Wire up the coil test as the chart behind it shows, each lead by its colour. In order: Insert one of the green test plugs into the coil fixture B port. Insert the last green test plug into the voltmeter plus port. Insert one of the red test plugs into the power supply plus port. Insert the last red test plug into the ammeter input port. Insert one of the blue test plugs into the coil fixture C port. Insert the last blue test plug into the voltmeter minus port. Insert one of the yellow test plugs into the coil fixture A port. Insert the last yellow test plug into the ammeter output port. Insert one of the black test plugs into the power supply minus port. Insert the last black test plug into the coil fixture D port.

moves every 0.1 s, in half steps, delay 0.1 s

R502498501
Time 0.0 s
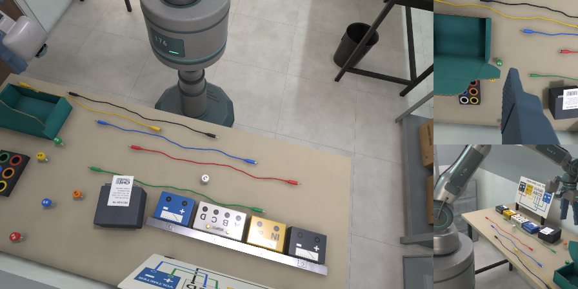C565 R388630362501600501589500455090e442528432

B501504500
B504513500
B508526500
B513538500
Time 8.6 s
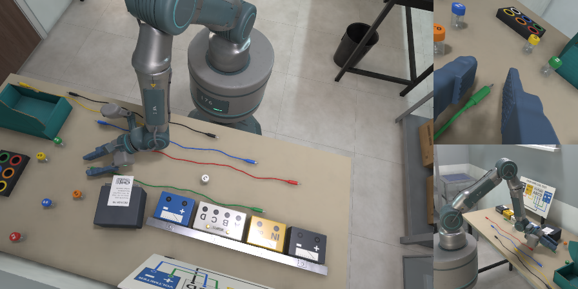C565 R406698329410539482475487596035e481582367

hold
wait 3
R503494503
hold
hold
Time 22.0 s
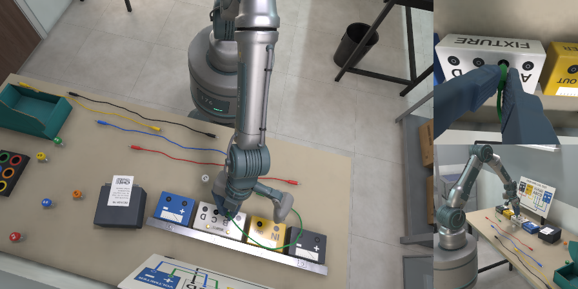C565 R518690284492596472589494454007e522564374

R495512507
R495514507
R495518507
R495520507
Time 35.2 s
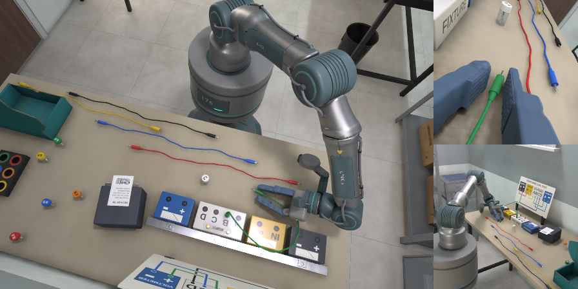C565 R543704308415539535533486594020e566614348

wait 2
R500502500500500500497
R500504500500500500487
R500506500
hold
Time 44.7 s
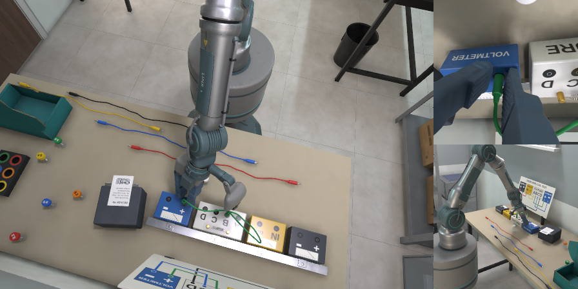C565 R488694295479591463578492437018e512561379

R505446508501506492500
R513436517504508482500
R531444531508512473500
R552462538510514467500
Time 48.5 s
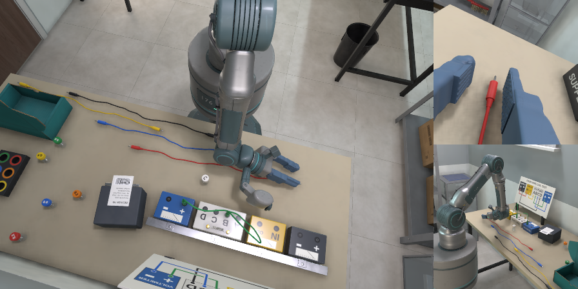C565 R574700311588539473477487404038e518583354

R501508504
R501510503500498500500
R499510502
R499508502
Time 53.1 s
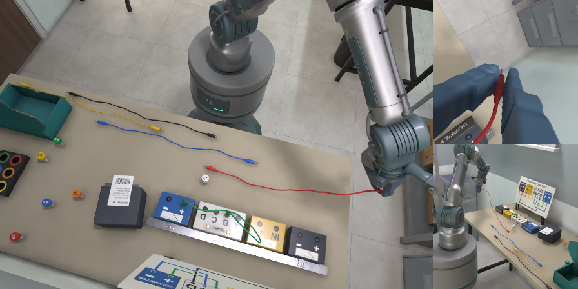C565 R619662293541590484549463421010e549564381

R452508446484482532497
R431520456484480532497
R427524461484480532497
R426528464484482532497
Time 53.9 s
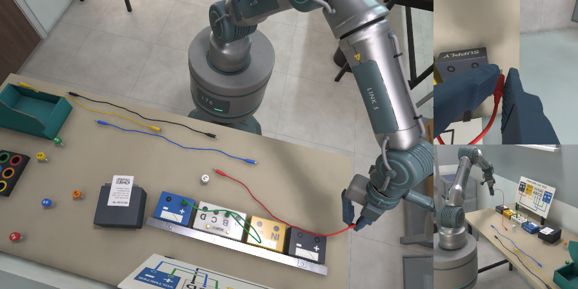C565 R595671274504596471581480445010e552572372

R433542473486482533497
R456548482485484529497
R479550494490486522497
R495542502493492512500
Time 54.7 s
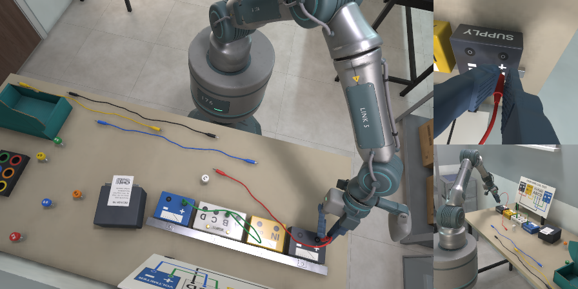C565 R584686269486590459591496459010e555577368

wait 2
R499500502
R501504504
R500506506
R500506506502500501500
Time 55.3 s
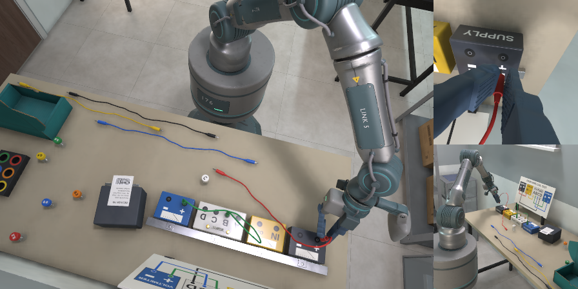C565 R584686269486590459591496459010e555577367

R500508506
R500508506
R500508506
R500508506501500498500
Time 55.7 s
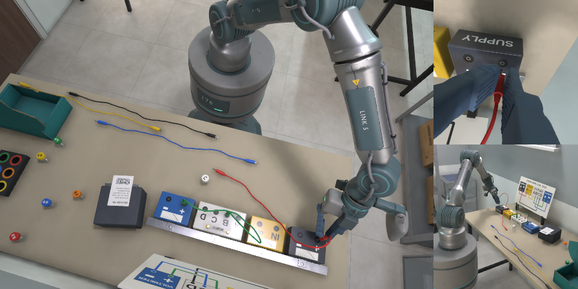C565 R584688269486591460591497459010e556578367

R501508504
R497508501
R498508499
R498508499
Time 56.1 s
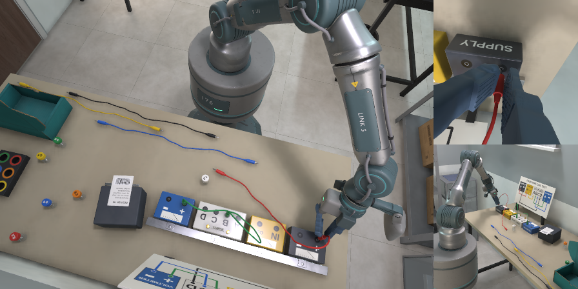C565 R584691270486591461591496459010e556579366

R500508500
R499508502
R499506504500500500497
R499496502500500500497
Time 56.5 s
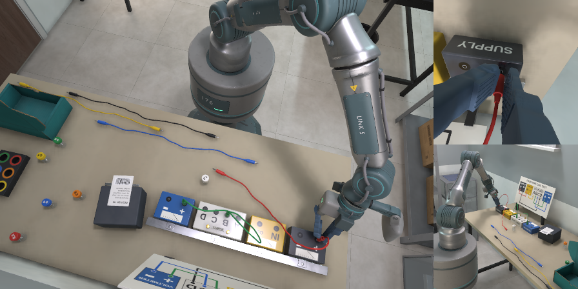C565 R584692269486591460591496459010e556580365

hold
hold
hold
hold
hold
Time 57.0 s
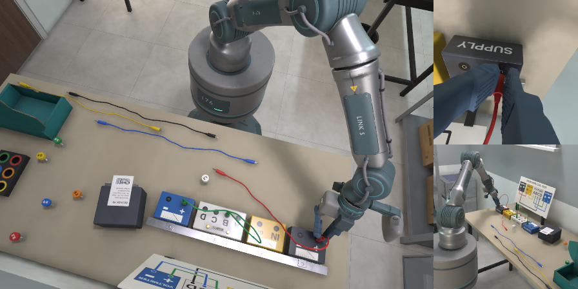C565 R584692269486591461591496459010e556580365

R498500506
R497506508
R497510508
R498516506
R498520506
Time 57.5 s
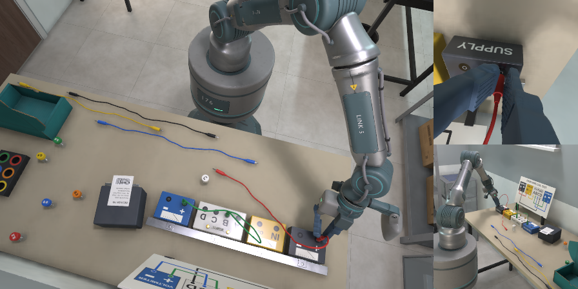C565 R584693270486590459591496460010e556579366

R498520506
R498522506
R497526508
hold
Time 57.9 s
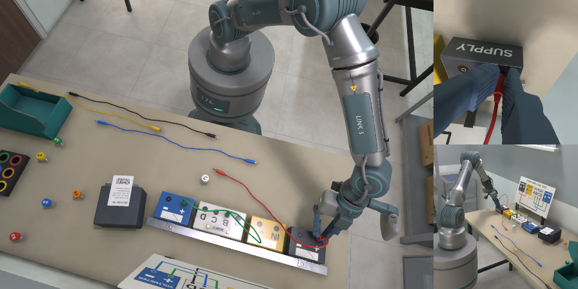C565 R584694270486590459591496460010e557580365

R497528508
hold
hold
R495510507
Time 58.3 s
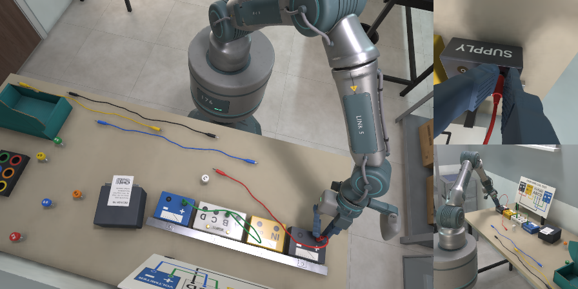C565 R584694270486590459591496460010e557580365

R496494505504500499510
R496490505504500499507
R496488505
hold
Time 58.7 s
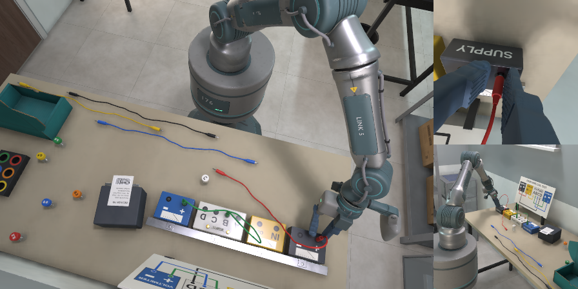C565 R584694270486591461591497460020e557580365

R497494503500502500500
R497492497506506496500
R495486490512510491500
R494484487514512490500
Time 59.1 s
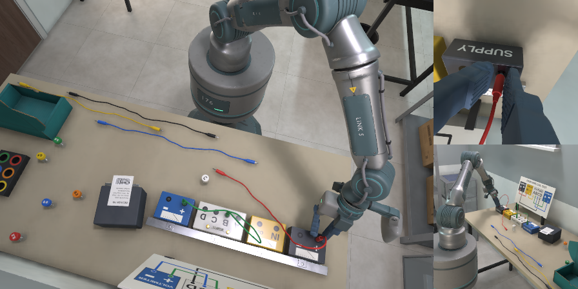C565 R584692269487593465590496456016e556581364

R493488489514512490483
R493492495509508493500
R494496500
R496500505
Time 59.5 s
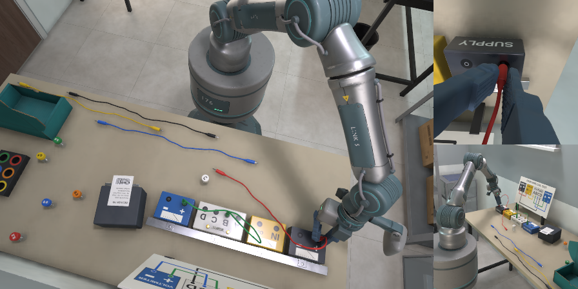C565 R583691267490596472587495451010e554583361

R495504507
R495508507
R495512507
R495516507
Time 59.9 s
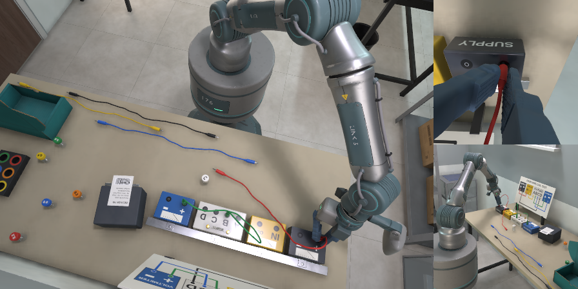C565 R583691267491595471587494451009e554582362

R495520507
R495524507
R495526509
R495530509
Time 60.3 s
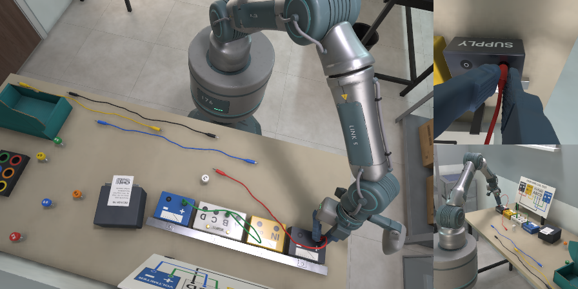C565 R583692267491595470587493451008e554582361

R495532509
R495532509
hold
hold
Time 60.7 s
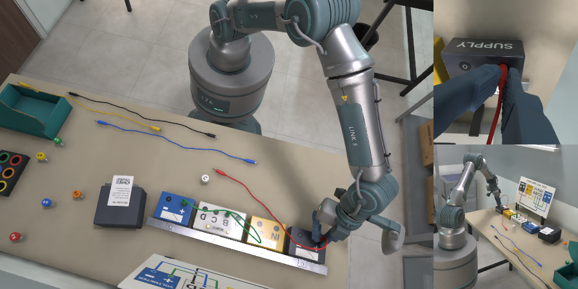C565 R583693267491595470587493451008e554583361

R494510511
R494496511504500501510
R494494511504500501509
hold
hold
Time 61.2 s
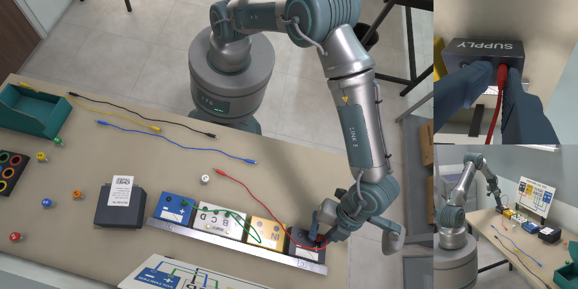C565 R583693267491595472587494451018e554582361

R495492509
R495484509
R497472508
R497452509508494503500
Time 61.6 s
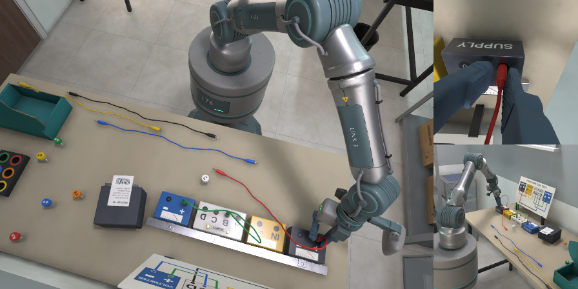C565 R583692267491596472587494451017e554582362

R495438513515486506500
R487442525523480506500
R481458535527476508500
R468476541529474508500
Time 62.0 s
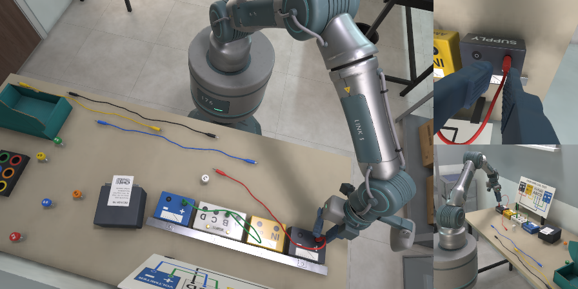C565 R582682270490597480591501458017e552580363

R458488546530474507500
R451500548531476507500
R449502547531476507509
R449504545531474509500
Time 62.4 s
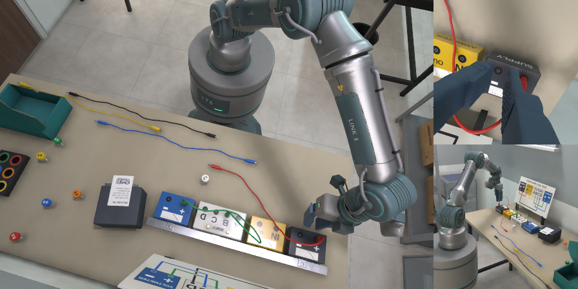C565 R574680278487599498597512477017e549580362

R449506547529474508500
R449508547529474508500
R449508545531476507500
R450508543531476507500
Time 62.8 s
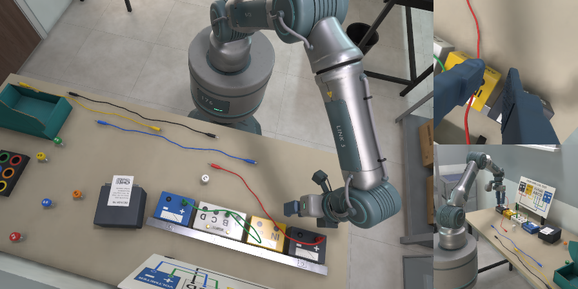C565 R564681287481597515598520498026e547581360

R448508543531474509500
R448508543529474508500
R450506543529474508500
R450508543530474507500
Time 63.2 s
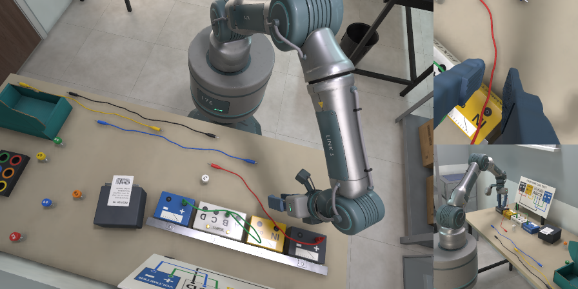C565 R554683295472591531595523521026e545583358

R450508543531474507500
R448508543531476509500
R449506541529476508500
R451506542529474508500
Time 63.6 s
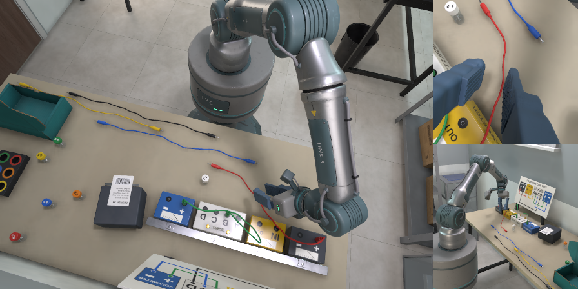C565 R544685303461581543588521542026e545586355

R451506542529474508500
R451508542529474508500
R449508541530474507500
R449508541530474507500
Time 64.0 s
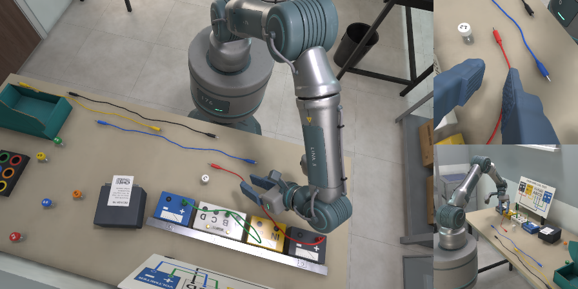C565 R534687311448570550578515561026e545587354

R449508541529474508500
R451508540529474508500
R451508540531474509500
R452510538531474509500
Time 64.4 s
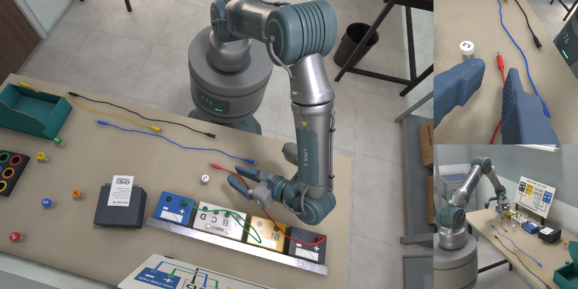C565 R523689319436556552565504576026e545589353

R455514537529474508500
R470522525523478506500
R482528515519482505500
R494526504512490502500
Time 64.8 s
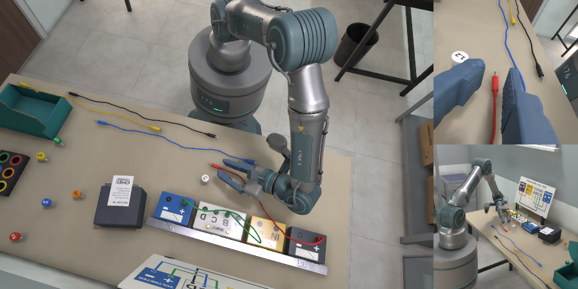C565 R515693325424542550551491586026e546592351

R497518503
R499508502
hold
hold
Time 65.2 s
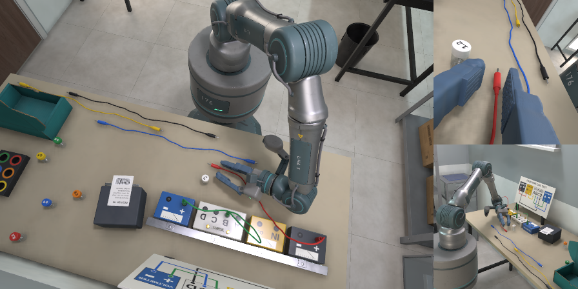C565 R514697326421538548547486587026e547596349

hold
R488498515498492499500
R475498527498484499500
R472496530500480500500
R478498524500482500500
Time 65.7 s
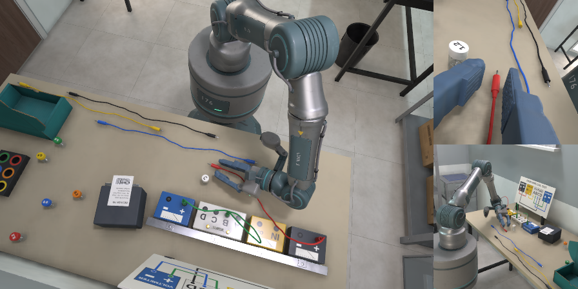C565 R511697329418539543541487590026e547592352

R489498513
R495498507500496500500
hold
hold
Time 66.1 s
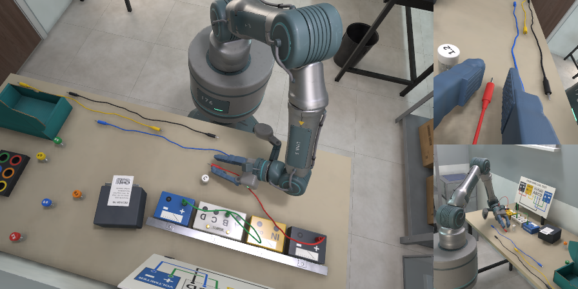C565 R509697331416539537535487593026e548590353

R499498502500500500491
R499502502
R497504501
R498506499
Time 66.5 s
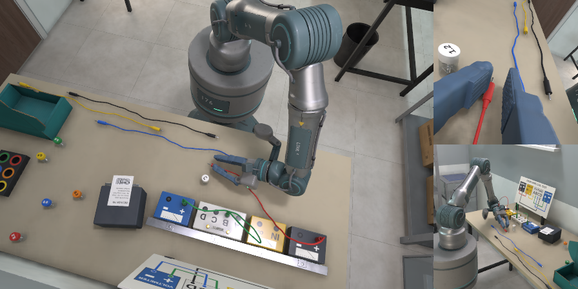C565 R509698331416539537535487593017e548590353

R496506499500502500500
R498508499
R497508501
R498506499
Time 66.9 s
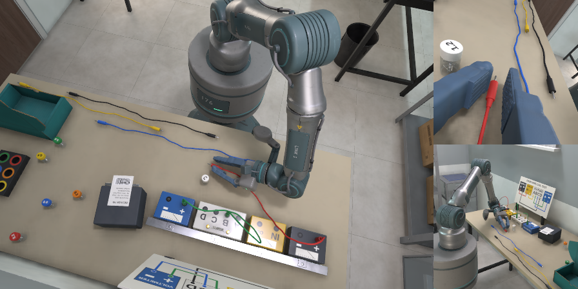C565 R508700330416539538536487592017e548593351

R498506499
R500508500
R499510502
R499510502
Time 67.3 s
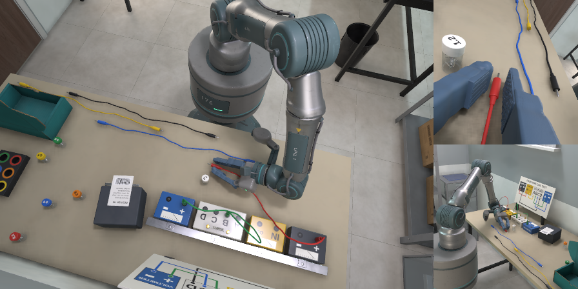C565 R508702330416539538536487593017e548594350

R499510504
R499508504
R499508502
R499498502
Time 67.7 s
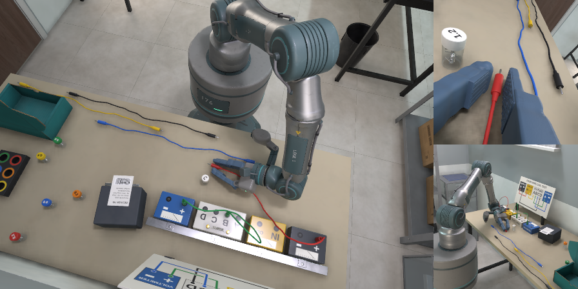C565 R508704330416538538536487593017e548595350

hold
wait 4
R499502502
R499504502500500500490
hold
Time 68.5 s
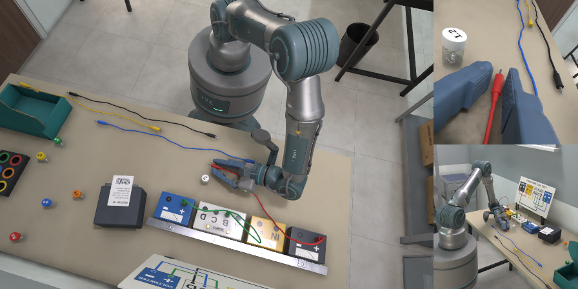C565 R508704330416539538536487593017e548595350

R499504502
R501504504501500498500
hold
R501504504499500497496
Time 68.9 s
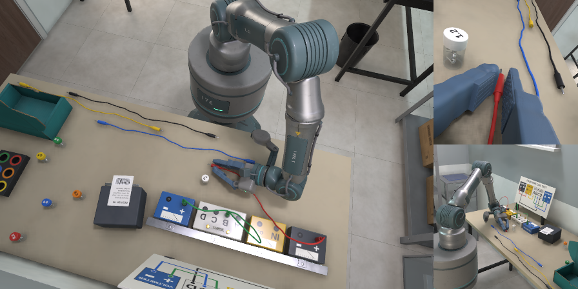C565 R508704329416538538535487593010e548596349

hold
hold
R501490504
R501474503499502497500
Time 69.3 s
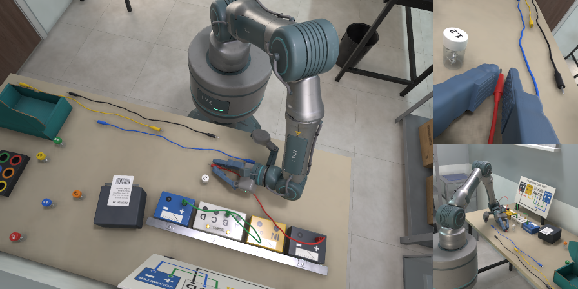C565 R508704329416538537535487593010e548596349

R511448500493508495500
R520434497484514492500
R536430494477518487500
R548434492471522485500
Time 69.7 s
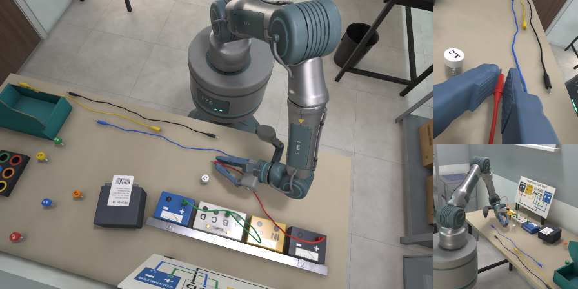C565 R511694329420545540541492591010e546588354

R558438487469524485500
R559440485469524485500
R556440486469524485500
R556440486470524483500
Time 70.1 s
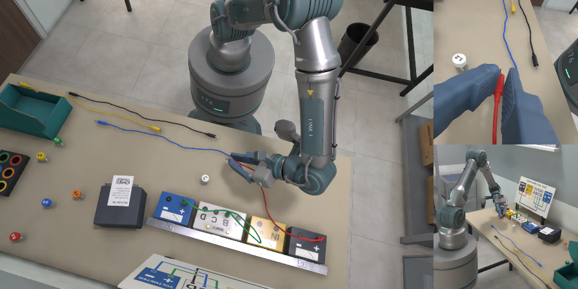C565 R523682326432562540554505584010e545576364

R558440487470524483500
R559440485470524483500
R555440484469524485500
R554438481469524485500
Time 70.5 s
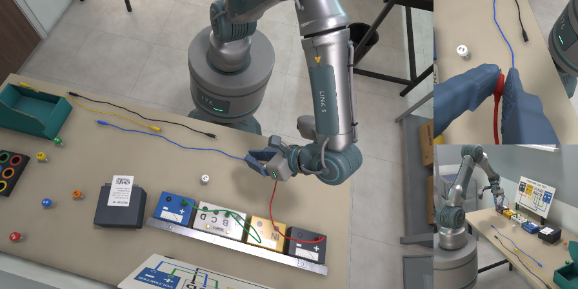C565 R536669322448578535571516569010e542566375

R548436479469524485500
R544434473468524482500
R531432467468524482500
R520432458470524483500
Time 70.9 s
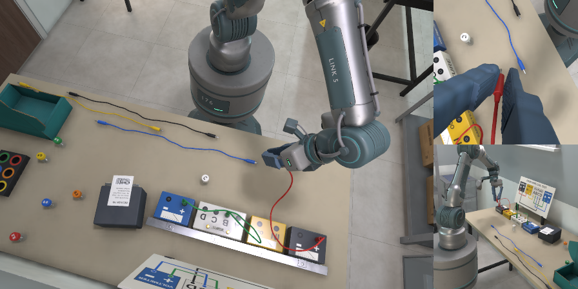C565 R544658317461589525582520554010e540561382

R507442447469522485500
R497456437469522485500
R494484430468524484500
R497512427468524484500
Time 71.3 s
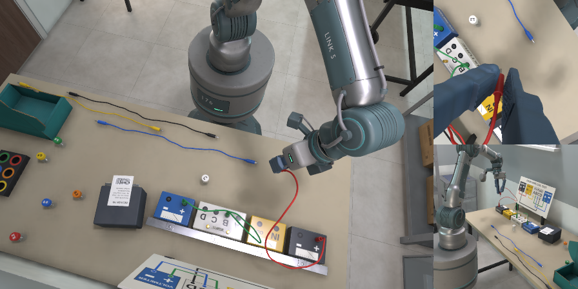C565 R546648304477597509592519533010e535558386

R505540434468522484500
R513556441468522484500
R520564450468522484500
R524566453468522484500
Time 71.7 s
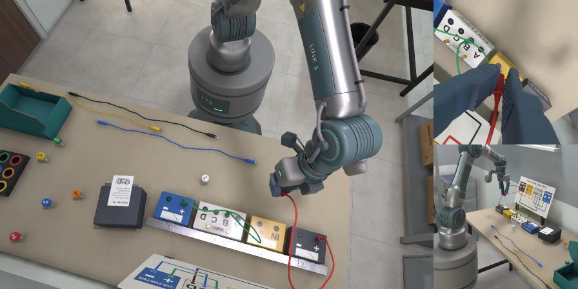C565 R547656292486599494598515516010e534559384

R527568456468522484500
R526568458468524484500
R525572460468524484500
R523572466468522484500
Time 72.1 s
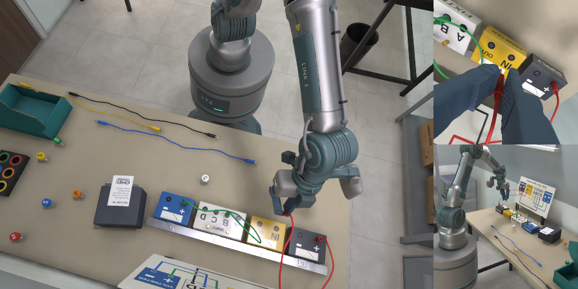C565 R553672281495596472600504494010e535561380

R516568480471518485500
R508558495477514487500
R503542503486508493500
R502526505
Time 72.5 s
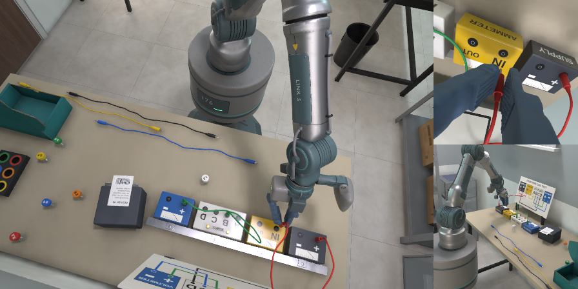C565 R555684278499590457599494484010e537564377

R501512504
hold
hold
hold
R499500502
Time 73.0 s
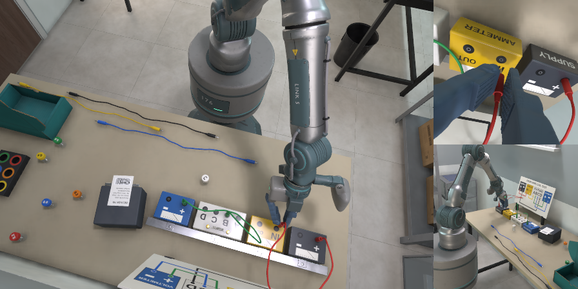C565 R555686278499590457599494484010e537564376

R499504502
R497506501502500501500
R497506503
R497506503
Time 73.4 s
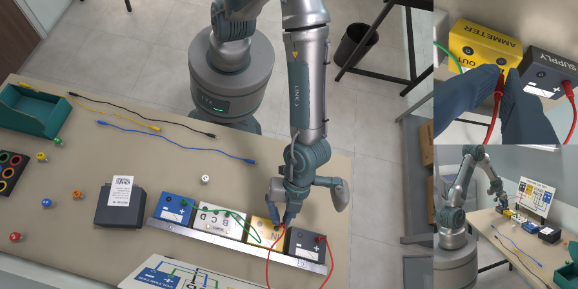C565 R555687278498591458599494484010e537565375

R499508504
R499506504
R499506502502500501500
R499506502
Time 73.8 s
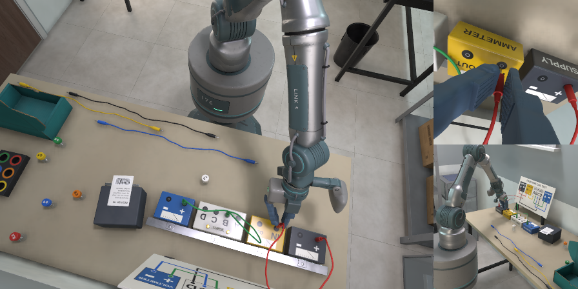C565 R555689278498591458599494484010e537566374

R498508499
R498508499
R498508499
R500508500
